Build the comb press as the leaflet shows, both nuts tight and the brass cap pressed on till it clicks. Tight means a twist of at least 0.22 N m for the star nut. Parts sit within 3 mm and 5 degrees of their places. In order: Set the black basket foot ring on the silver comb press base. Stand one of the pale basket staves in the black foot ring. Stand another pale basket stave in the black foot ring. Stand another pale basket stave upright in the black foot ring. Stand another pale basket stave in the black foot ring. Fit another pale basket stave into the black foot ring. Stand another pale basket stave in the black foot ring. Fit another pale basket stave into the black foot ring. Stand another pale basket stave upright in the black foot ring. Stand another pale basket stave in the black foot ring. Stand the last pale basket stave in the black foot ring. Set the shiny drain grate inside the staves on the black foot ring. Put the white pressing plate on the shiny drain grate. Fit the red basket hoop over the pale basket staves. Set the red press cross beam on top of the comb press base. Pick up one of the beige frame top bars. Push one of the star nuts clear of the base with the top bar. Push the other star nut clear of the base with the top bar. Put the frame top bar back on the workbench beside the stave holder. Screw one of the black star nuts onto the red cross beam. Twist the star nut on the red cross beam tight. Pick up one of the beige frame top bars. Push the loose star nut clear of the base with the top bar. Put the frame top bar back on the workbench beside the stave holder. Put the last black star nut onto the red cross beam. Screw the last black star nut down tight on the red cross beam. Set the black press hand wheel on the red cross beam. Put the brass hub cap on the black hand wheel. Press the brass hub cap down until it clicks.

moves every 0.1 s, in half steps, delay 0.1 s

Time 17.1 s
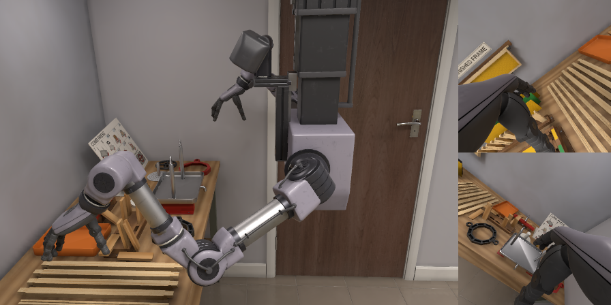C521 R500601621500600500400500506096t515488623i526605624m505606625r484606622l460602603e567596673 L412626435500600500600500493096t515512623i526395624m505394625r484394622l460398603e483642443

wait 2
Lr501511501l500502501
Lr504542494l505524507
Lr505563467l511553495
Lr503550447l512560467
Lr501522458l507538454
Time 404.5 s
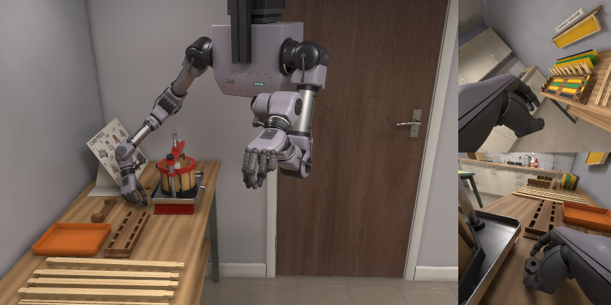C521 R403695620546589501487507401024t515520624i523574626m505544567r488541560l473538554e433597674 L516597459489595472554529579022t515472624i522434626m505435625r489460566l473463560e554619539

Rm500500504l500500503
Rr500500502
R497492500l500500501
R490476500
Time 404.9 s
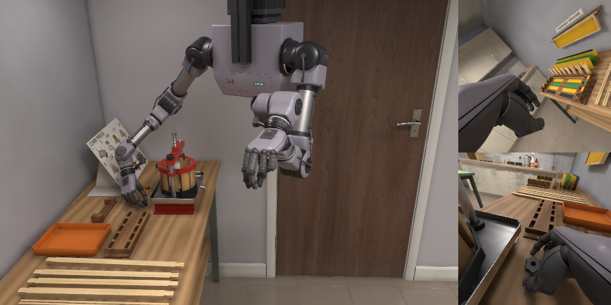C521 R403695620546589501487507401028t514517624i523576626m505544574r489540565l473538559e433597674 L516597459489595472554529579022t515472624i522434626m505435625r489460566l473463560e554619539

R484456501
R480438500
R484436501
R490448500
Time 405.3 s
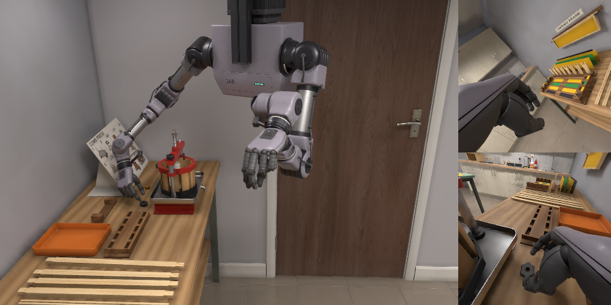C521 R400685620546589501487507401028t514517624i523576626m505544574r489540566l473538559e429590678 L516597459489596472554529579022t515472624i522434626m505435625r489460566l473463560e554619539

R498468499
hold
hold
hold
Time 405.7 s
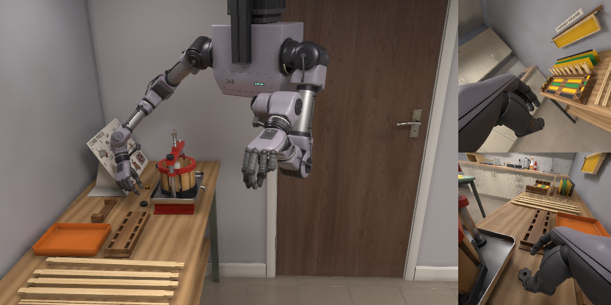C521 R399679620546589501487507401028t514517624i523576626m505544574r489540566l473538559e424581682 L516597459489596472554529579022t515472624i522434626m505435625r489460566l473463560e554619539

R500500500
Rt501499500i500502500m500500501
Rt500493501i501509501m500501512
Rt500483501i502519501m500509532
Rt500477500i502521500m500538546
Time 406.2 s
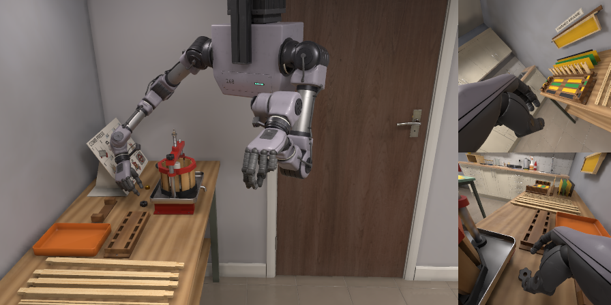C521 R399679620546589501487507401035t515513625i524582626m505544582r489540566l473538559e424582682 L516597459489595472554529579022t515472624i522434626m505435625r489460566l473463560e554619539

Rt501480499i502519498m500559537
Rt501487498m500544518
Rt500494498m500525501
Rm500511499
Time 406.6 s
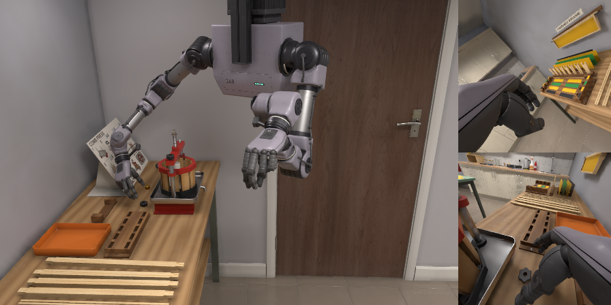C521 R399679620546589501487507401096t515490624i526604625m505597626r489540566l473538559e424582682 L516597459489595472554529579022t515472624i522434626m505435625r489460566l473463560e554619539

Ri500501500
hold
hold
hold
R503504500499496504500t500509502i500497501m500496500
